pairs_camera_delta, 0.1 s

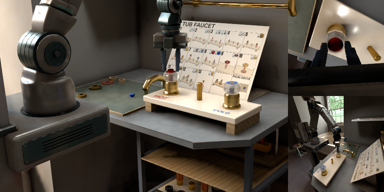R 95 -100 1453, 4 95 31, 97 4 -25, 35. Base. Camera 496, -4 -95 -30

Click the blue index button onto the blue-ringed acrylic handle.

position x=-10 y=-13 z=+5 rotation rx=+0.1 ry=+1.4 rz=+0.4 grip=+3 | base forward=+0 left=+0 turn_left=+0.0
